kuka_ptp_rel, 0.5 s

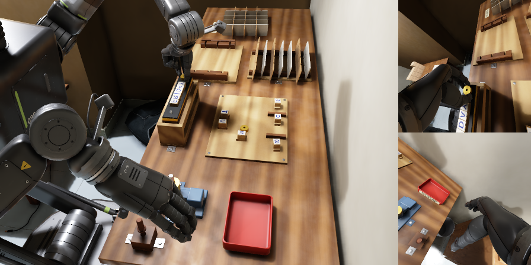R joints 103 66 -68 114 74 -87 46, 503 -296 993, 0 0 -100, 100 0 0, 96, tips 15 -12 123, 21 106 124, 4 106 125, -13 107 122, -28 104 102. L joints 146 26 -145 106 123 -94 172, 416 271 916, 0 0 -100, 55 -84 0, 20, tips 15 -27 125, 24 -61 126, 7 -62 126, -10 -41 66, -21 -39 60. Torso joints 184. Base. Camera 668 -618 1480, -18 73 -66, 98 19 -6

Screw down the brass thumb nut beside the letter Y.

R: PTP_REL {A1 0.11, A2 0.01, A3 0.06, A4 0.06, A5 0.06, A6 -0.10, A7 0.03}
L: PTP_REL {A1 -1.62, A2 17.45, A3 13.78, A4 21.94, A5 -35.80, A6 -0.36, A7 -32.67}
L: GRIP(2.0)
L: SET_thumb({thumb_x 0.4, thumb_y -15.5, thumb_z -4.9})
L: SET_index({index_x -1.0, index_y 8.5, index_z -3.3})
L: SET_middle({middle_x -0.6, middle_y 4.6, middle_z -3.2})
L: SET_ring({ring_x 0.1, ring_y -0.3, ring_z -5.3})
L: SET_little({little_x 0.6, little_y -1.0, little_z -5.0})
